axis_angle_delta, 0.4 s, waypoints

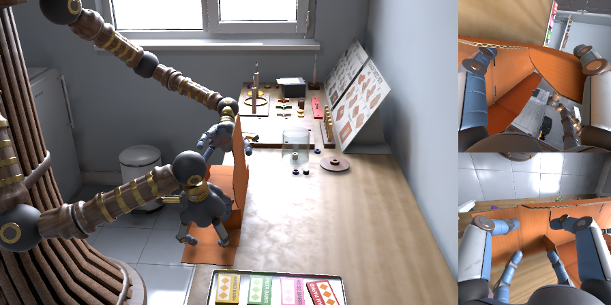R 604 -169 46, 5 40 -91, 71 63 32, 91, tips 0 -55 179, 55 0 179, 1 55 180, -55 0 178. L 607 111 100, 3 -94 -34, 82 -17 54, 195, tips 0 110 179, 108 0 179, 0 -110 179, -110 0 179. Base. Camera 798 -1160 799, -11 88 -45, 99 11 -3

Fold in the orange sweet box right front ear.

right position: -1.9 -5.8 1.4; rotation: -0.45 0.45 -0.77 5.5; gripper: 9.1; thumb: 0.0 0.0 0.0; index: 0.0 0.0 0.0; middle: -0.1 0.1 -0.1; ring: 0.0 0.0 0.0
left position: 0.0 0.0 -0.6; rotation: -0.11 0.99 0.07 1.4; thumb: 0.0 0.0 0.0; index: 2.5 -0.8 -1.2; middle: 0.0 0.0 0.0; ring: 0.1 0.0 0.0
base: 0.0 0.0 0.0
